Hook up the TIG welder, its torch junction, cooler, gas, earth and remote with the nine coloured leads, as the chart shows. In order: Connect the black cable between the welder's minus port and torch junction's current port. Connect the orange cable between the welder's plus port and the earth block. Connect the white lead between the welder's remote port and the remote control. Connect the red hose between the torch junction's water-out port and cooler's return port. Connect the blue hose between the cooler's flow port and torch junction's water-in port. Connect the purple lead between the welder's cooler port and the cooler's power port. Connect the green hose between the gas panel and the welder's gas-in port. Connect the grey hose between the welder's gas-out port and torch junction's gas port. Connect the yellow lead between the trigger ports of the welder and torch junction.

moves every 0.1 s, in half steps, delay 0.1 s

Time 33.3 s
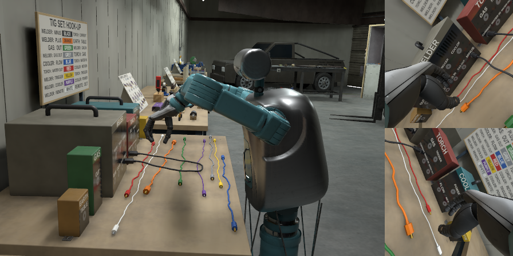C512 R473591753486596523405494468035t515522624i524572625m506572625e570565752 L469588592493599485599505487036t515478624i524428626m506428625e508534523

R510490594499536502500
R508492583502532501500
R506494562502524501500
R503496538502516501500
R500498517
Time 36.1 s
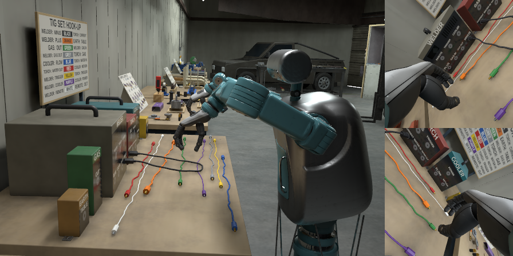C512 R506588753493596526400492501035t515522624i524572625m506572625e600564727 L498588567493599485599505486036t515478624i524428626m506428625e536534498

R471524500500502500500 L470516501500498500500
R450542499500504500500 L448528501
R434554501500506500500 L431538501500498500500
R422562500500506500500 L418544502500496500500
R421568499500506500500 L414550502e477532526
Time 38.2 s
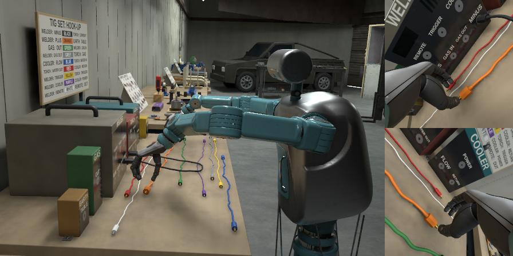C512 R477619751495596527401492508035t515522624i524572625m506572625e573571721 L460618570494599485599505491036t515478624i524428626m506428625e524555513

R500542490 L500542510
R501532496 L501532503
R499524497 L500524500
R500514500 L500512500
hold
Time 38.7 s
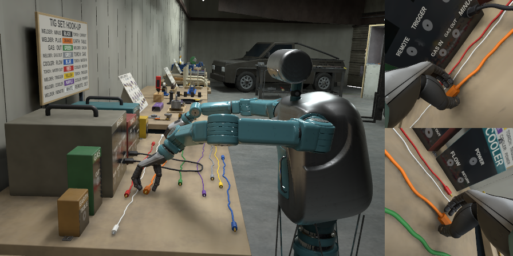C512 R477629749495596527401492509035t515522624i524572625m506572625e573574721 L460629573494599485600505491036t515478624i524428626m506428625e523561516

hold
Rt500504500i500495500m500495500 Lt500496500i500505500m500504500
hold
Ri500495500m500495500 Lt500496501i500506500m500504501
Rt500503500i500495500m500495500 Lt500496501i500506500m500504501
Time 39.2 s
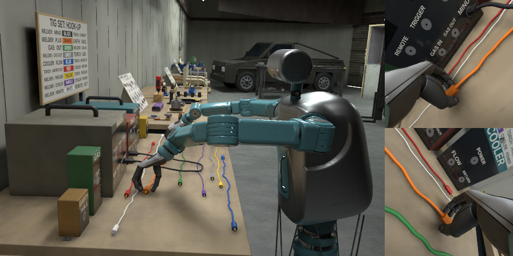C512 R477629749495596527401492509028t515525624i524567625m506568625e573574721 L461629573494599485600505491028t515475624i524432626m506432625e523561516

Rt500503500i500495500m500495500 Lt500496500i500506500m500505500
Rt501503500i500495500m500495500 Lt500494500i500506500m500506500
Rt501504500i500495500m500495500 Lt500494500i500506500m500506500
Rt500499500i500494500m500497500 Lt500498499i500502499m500501499
Rt501505499i499497499m500498499 Lt501489497i499506498m500504498
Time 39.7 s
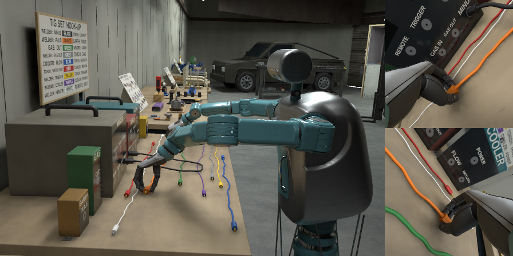C512 R477629749495596527401492509019t515527624i524561626m506561626e573574721 L460629573494599485599505491019t515472626i524439626m506438626e523561516

Rt502516496i498494497m500494497 Lt502479493i498510496m500508496
Rt503526492i498491496m499490495 Lt503472489i497514495m499512494
Rt503526491i498489496m499489495
R498492499t503526491i498487496m499488495 L499492502t503474490i498515495m499513495
R499476497 L501476503e502480501
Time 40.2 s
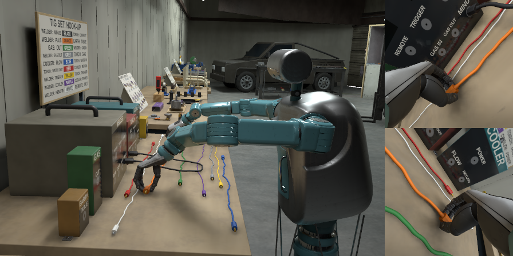C512 R477629749495596527401492509016t515529624i524560625m506560625e573574721 L461629573494599485600505491016t515470624i523439626m506438625e523561516

R509458497i498486495m500487494 L511458502
R529444496 L529446503
R547440496 L548440501
R559440495 L560440500
R567444495498500499500 L569444499e515458474
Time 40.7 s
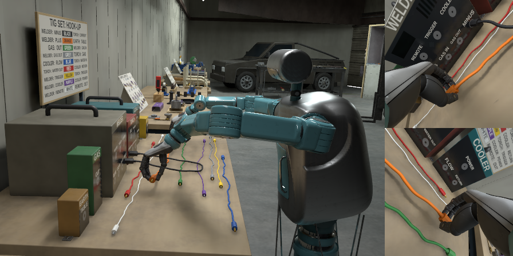C512 R484617748495596527401492509016t515529624i525560625m507560625e580570723 L468617573494599485599505491016t515470624i525439626m506438625e524554513

R569448494 L576450499e515458481
R571458495498498496500 L582458498499498497500e515464481
R570468497499498494500 L589468498501496496500e513470487
R569476499498496492500 L594478497499496494500e512472489
R567484498498496492500 L597484496499496494500e510476500
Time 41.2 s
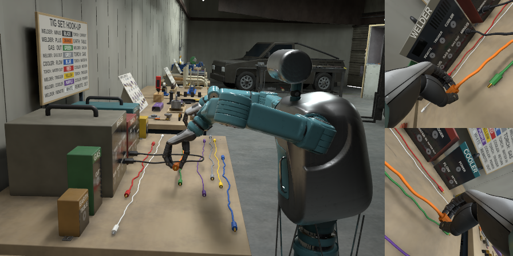C512 R502606746496596526400494508016t515529624i525560625m507560625e598566727 L489605573495599485600504493016t516470624i525439626m506438625e528544507

R564476495498496492500 L593476498499494494500
R559456495499496494500e543496498 L585456500499494494500
R543432493499496494500e523502499 L563432504
R520410492 L533410508
R504400491 L512400511
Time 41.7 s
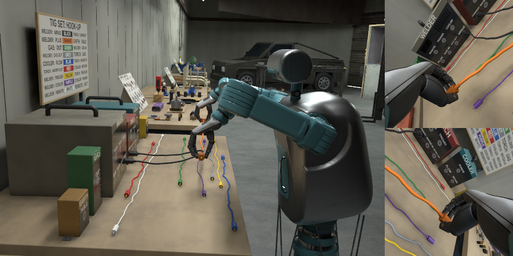C512 R517594745501597526400500504016t515529624i525560625m507560625e610564726 L510594573498599485600501496016t516470624i525439626m506438625e532536507

R500404490 L503404509
R498422492 L502422508
R499446494 L501446506e515474506
R499470497 L499470504e511482505
R498486499
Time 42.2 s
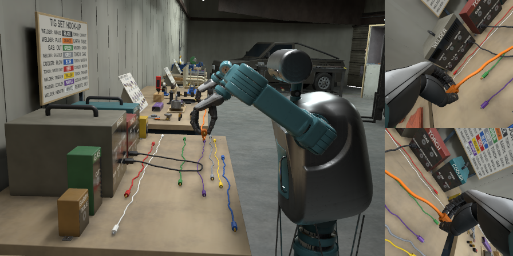C512 R517574743501597526400500504016t515529624i525560625m507560625e602563727 L511574575499599484600500496016t516470624i525439626m506438625e537526508

L500496500
R500500500
hold
hold
hold
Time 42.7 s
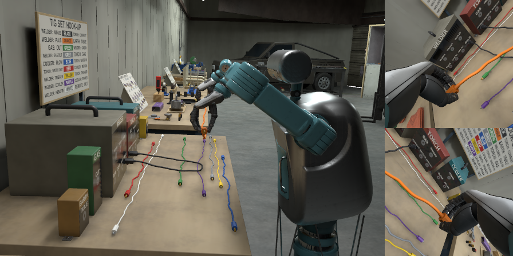C512 R517573743501597526400500504016t515529624i525560625m507560625e601563727 L511573576499599484600500496016t516470624i525439626m506438625e537525508

B503501500
B512504500
B525509499
Ri497488495m499488495 B539513499
B548516499
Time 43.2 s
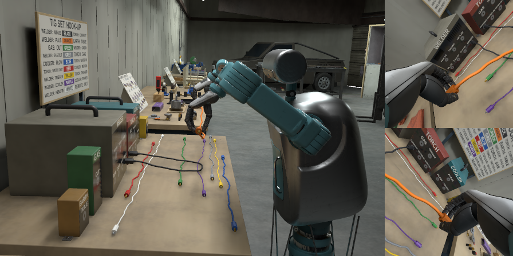C512 R510573741501597526400500504016t515529624i525560625m507560625e595563725 L504572573499599484600501496016t516470624i525439626m506438625e532525507

B551518499
B549517499
B542514499
B530511499
B516506500
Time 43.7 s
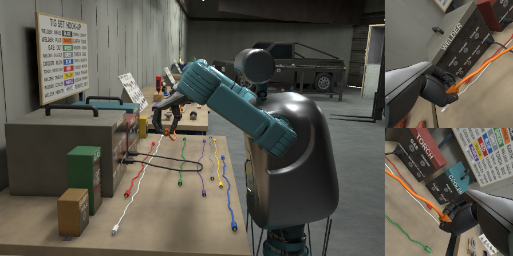C512 R483573733502597526400501505016t515529624i524560625m507560625e569563717 L476573566499599484600500496016t516470624i525439626m506438625e505525499

hold
hold
hold
hold
hold
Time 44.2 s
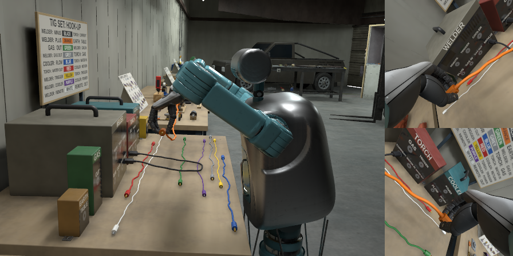C512 R481573733501597526400500505016t515529624i524560625m507560625e565563716 L475573565499599484600500496016t516470624i525439626m506438625e501525498

hold
hold
hold
hold
R500500483500496500500 L500500493500504500500
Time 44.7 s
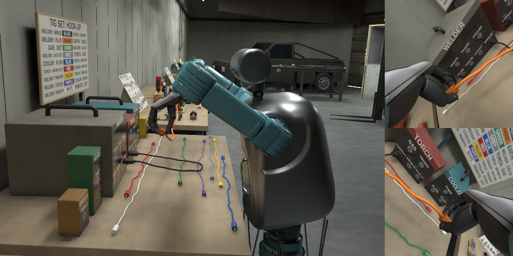C512 R481573732501597526400500504016t515529624i524560625m507560625e565563716 L474573565499599484600500496016t516470624i525439626m506438625e501525498

R500500461500490500500 L499500484500510500500
R498500433500484500500 L496500473500516500500
R497500413498478499500 L495500465500520500500
R497500398498474499500 L494500459501524498500i497515494
R494500392498474499500 L496500456501526498500
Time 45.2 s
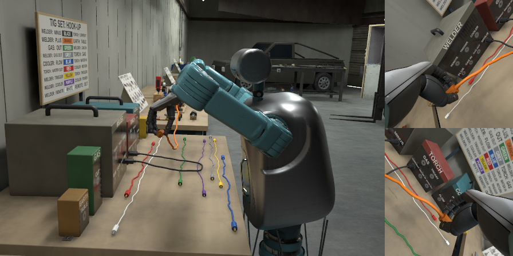C512 R480573717498597526400501491016t515529624i524560625m507560625e565563716 L474573559497599484599500483016t516470624i525439626m506438625e502528490

R494500389498472499500 L495500455500526500500
R497500388498472499500 L493500457500526500500
R497500388497472501500 L493502457501526498500
R495500390497472501500 L495500455501526498500
R494500389498472499500 L495500455500526500500
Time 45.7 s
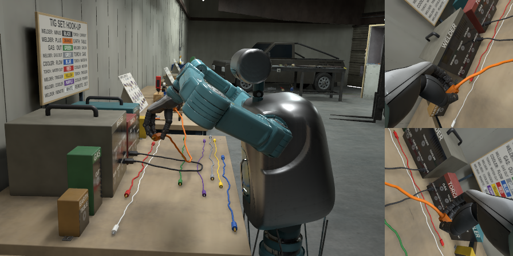C512 R479573687492597524406500466016t515529624i524560625m507560625e560562716 L472573547494599486591500459016t515470624i525439626m506439625e508536474

R494500389498472499500e444492493 L495500455500526500500
R495500390500472500500e440488488 L495500455501526498500
R497500388500472500500e436484483 L495500455501526498500
R497500388498472499500 L493500457500526500500
R495500390497472501500 L493500457500526500500
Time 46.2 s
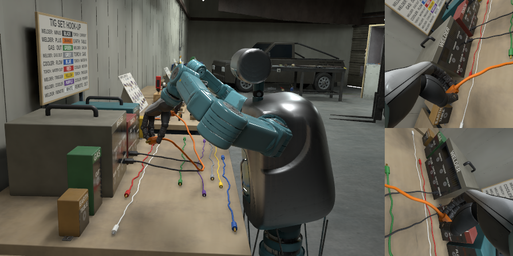C512 R477573658486597522418501443016t515529624i524560625m507560625e544560713 L470573535491599488579500438016t515470624i525440626m506439625e517545461

R495500390497472501500 L495502455501526498500
R495500390498472499500 L495502455501526498500
R495500390498472499500 L495500455500526500500
R495500390498474499500e424484445 L493500457500526500500
R495500390498472499500e428482439 L493500457500526500500e522512489
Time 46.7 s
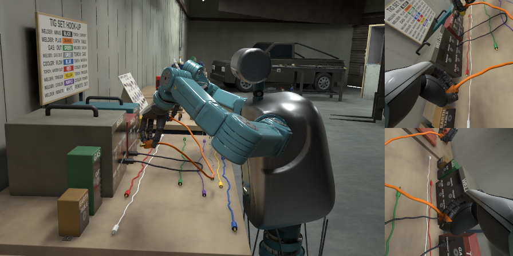C512 R476573628482597517435501424016t515529624i524560625m507560625e523557702 L469573524489599491562500421016t515470624i525440626m506439625e525552454

R495500390499472502500e432486434 L495500455499526497500
R495500390499472502500e437488430 L495498455498526499500
R495500390497472501500 L495500455500528500500
R495500390498472499500 L493502457500528500500
R493502391498472499500 L492504456501526498500
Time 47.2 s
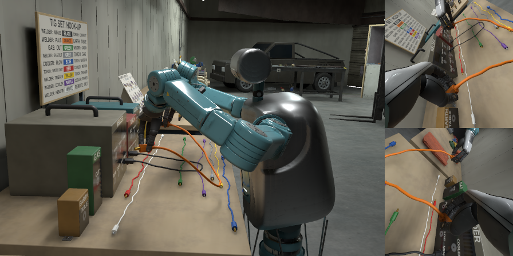C512 R475573598479597511456501410016t515529624i524560625m507560625e505553684 L467573512487599494540500409016t515470624i525440626m506439625e530555451

R486510393499472502500 L486510457501526498500
R479522400499470502500 L476522457500528500500
R462544421498470499500 L460544463498528499500
R445564443498472499500 L444566472498526499500
R433578466497476501500t502527490i498489496e486552471 L435580482500524500500
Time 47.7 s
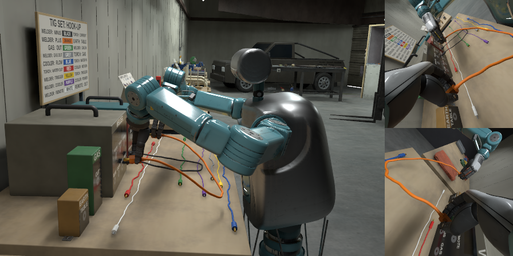C512 R468580573477597505482501402016t515529624i524560625m507560625e493556662 L460580501487599498516500401016t515470624i525440626m506439625e528558452

R432582482497478501500e491550482 L433584485500522500500t504474490i497515494e452514528
R438578491499482502500 L437580489499518502500
R446570494499484502500 L445570491499514502500
R459550496499488502500 L460552492499510502500
R473532496500492500500 L475532495499508502500
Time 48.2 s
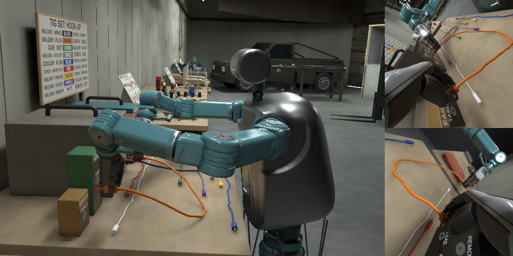C512 R452600568477597500499500400016t515529624i525560625m507560625e491569655 L444601498488599501499501400016t516470624i525440626m506439625e515562459

R487514498 L489514498
L497504501
hold
hold
hold
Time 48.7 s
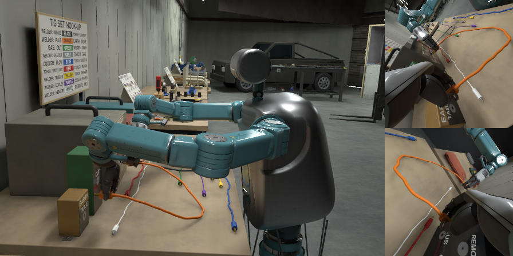C512 R450603568477597500502500400016t515529624i525560625m507560625e491571653 L442604497487599500497500400016t516470624i525440626m506439625e512564461

hold
L496514499
L490530500
L486548503499498497500
L482560502499496497500
L479560502
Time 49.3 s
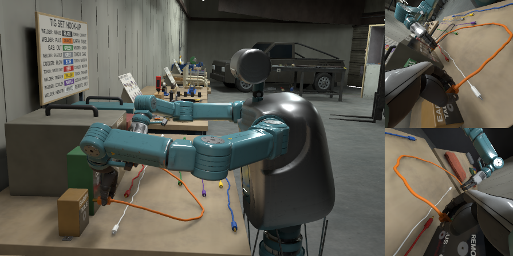C512 R450603568477597500502500400016t515529624i525560625m507560625e491571653 L440610497487599500497500400016t516470624i525440625m506439625e511566462

L480550501500498500500
Rt504527490 L480530501e484506516
L480512501
L482500502
L487500501
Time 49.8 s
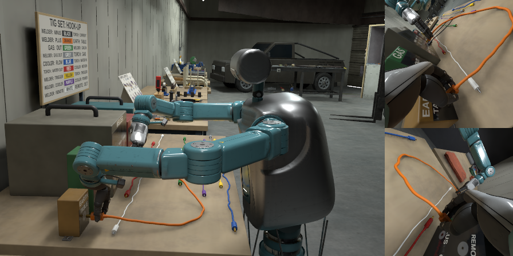C512 R450603568477597500502500400016t515529624i525560625m507560625e491571653 L434621498488599500499500400016t516470624i525440625m506439625e506570467

L493500500
hold
hold
Lt504469488i496517493m499513493
Lt504466486i496519492m499515492
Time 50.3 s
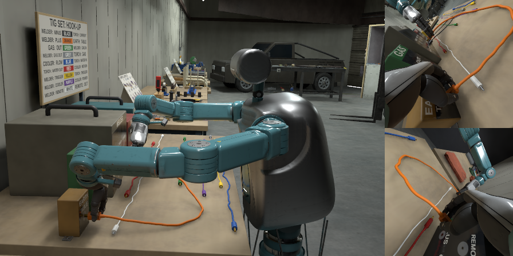C512 R450603568477597500502500400016t515529624i525560625m507560625e491571653 L433621498488599500499500400016t516470624i525440626m506439625e504570469

L494500498t505466485
L489500498t505465485
L487500498
L485500497
L487500498
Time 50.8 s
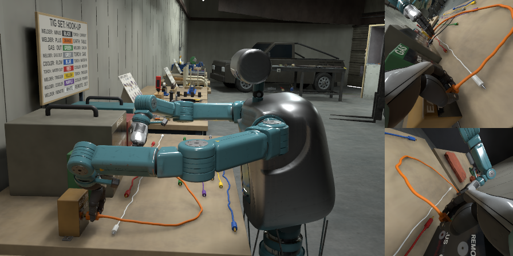C512 R450603568477597500502500400016t515529624i525560625m507560625e491571653 L431621498488599500498500400016t516470624i525440625m507439625e503570470

L487500498499498502500
L483502496
L481502496
L481500496t502467485i495521491
L481500496
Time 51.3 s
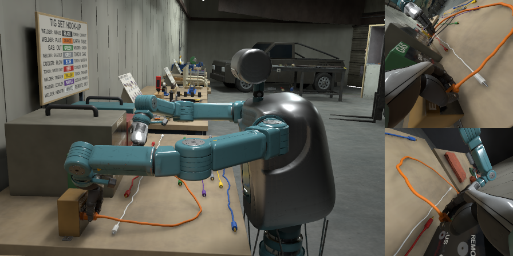C512 R450602568477597500502500400016t515529624i525560625m507560625e491571653 L429621498488599500498500400016t518469624i526439626m507438625e501570473

L482500498
L484500499t501466485i494518493
L486500500
hold
R497502501
